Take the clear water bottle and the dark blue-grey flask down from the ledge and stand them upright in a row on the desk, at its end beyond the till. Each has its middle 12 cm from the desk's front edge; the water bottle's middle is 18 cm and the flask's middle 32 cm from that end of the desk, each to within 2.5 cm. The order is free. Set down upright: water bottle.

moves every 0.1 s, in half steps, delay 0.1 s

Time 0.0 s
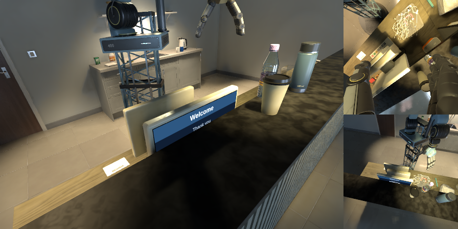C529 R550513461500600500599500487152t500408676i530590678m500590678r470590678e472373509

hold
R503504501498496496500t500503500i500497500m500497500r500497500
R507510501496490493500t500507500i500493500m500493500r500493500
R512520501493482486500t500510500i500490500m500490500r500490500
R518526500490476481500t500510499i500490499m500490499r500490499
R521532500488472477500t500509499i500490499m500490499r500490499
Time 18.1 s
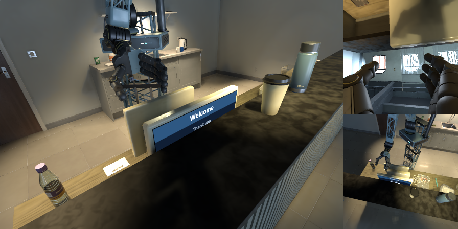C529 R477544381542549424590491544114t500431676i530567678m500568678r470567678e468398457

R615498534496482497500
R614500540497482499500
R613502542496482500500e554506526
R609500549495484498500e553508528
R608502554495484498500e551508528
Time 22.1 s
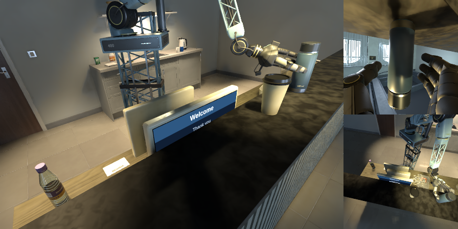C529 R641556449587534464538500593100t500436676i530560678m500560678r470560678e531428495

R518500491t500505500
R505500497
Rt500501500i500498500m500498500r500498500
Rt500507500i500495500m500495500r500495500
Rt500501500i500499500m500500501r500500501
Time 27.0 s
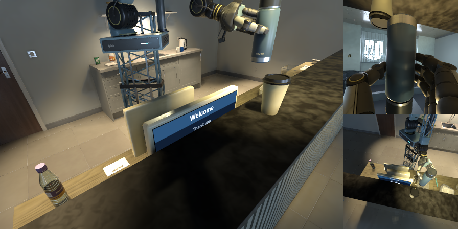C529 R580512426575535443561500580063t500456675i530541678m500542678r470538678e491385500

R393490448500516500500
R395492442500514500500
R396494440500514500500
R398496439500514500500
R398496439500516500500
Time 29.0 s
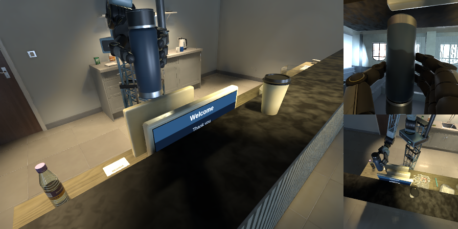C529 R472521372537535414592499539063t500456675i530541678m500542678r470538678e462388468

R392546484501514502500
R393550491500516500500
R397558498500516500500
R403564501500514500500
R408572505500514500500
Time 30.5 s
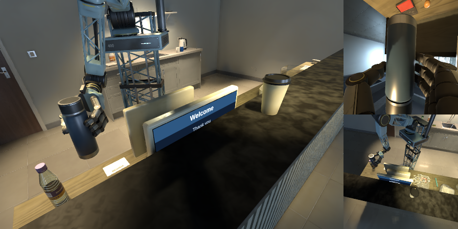C529 R410577378504535406600500504063t500456675i530541678m500542678r470538678e445443421

R451600535500514500500
R454602538502514499500
R456604537502514499500
R461604537501514502500
R463606537501512502500
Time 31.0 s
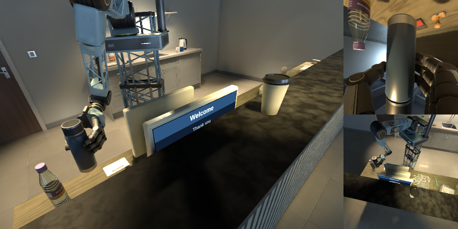C529 R397606388492535407600500491063t500456675i530541678m500542678r470538678e435478412

R466606538e462616497
R469606536502504499500e459614504
R476600531
R484590522
R491572514
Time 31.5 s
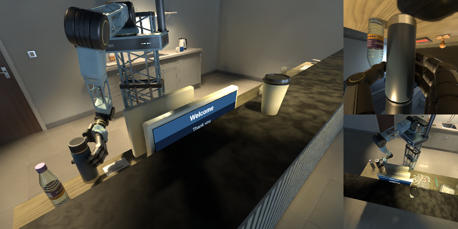C529 R391630396488535407599500487063t500456675i530541678m500542678r470538678e428501412

R495554507
R496534502
R498520501
R500512500
R499510503
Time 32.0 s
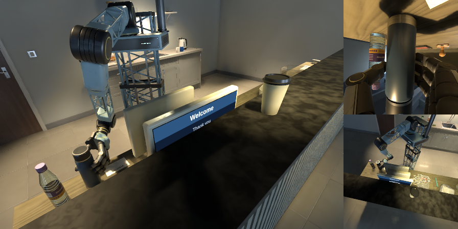C529 R390641397488535407599500487063t500456675i530541678m500542678r470538678e427514414

hold
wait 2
R501504502t500513498i500492498m500492499r500494499
R501502502t500501500i500500501m500500501r500500501
Rt500499500i500501500m500501500r500501500
R501500502
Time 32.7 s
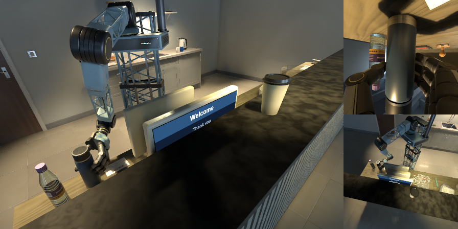C529 R390641397488535407599500487067t500454676i530543678m500544678r470539678e426514414

Rt500500499i500501500m500501500r500501500
Rt500499500i500501500m500501500r500501500
Rt500496500i500505500m500505500r500505500
Rt500491501i500508500m500508500r500511500
R499500503t500489500i500511500m500510500r500514500
R500500509t500488500i500511500m500511500r500514500
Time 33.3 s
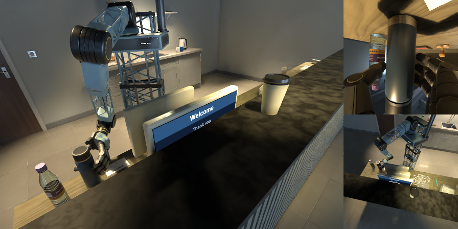C529 R390641397488536407599500487081t500446676i530550678m500551678r470548678e427514414

R502496521t500489500i500511500m500511500r500513500
R504490538t500489500i500511500m500512500r500512500
R509480561t500488500i500512500m500512500r500512500e498506501
R511472580503500501500t500492500m500507500e494504501
R512464587506500499500
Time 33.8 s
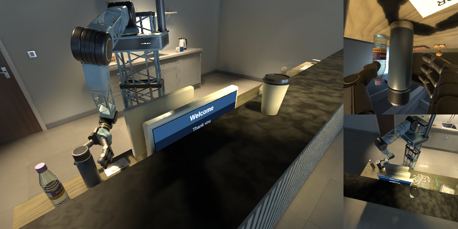C529 R391637408488537408599500487113t500431676i530567679m500568679r470567678e426515414

R510460583508500498500
R509464565508498498500
R507472548506498499500
R502484526
hold
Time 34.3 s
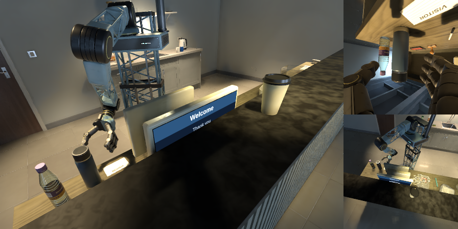C529 R393630423489543410599500488115t500430676i530569678m500568679r470568678e427513414

R500498500
hold
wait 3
R500502500
hold
hold
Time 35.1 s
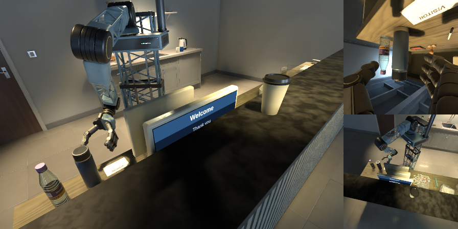C529 R393630423489542410599500488115t500430676i530569678m500568679r470568678e427513414

hold
hold
hold
hold
hold
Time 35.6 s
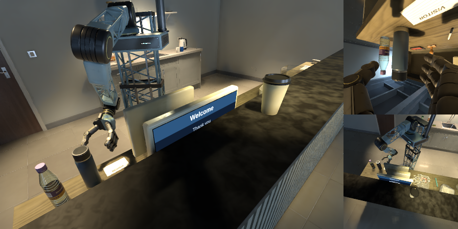C529 R393630423489542410599500488115t500430676i530569678m500568679r470568678e427513414

hold
hold
hold
hold
hold
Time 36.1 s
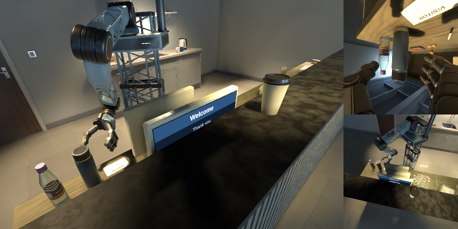C529 R393630423489542410599500488115t500430676i530569678m500568679r470568678e427513414

done
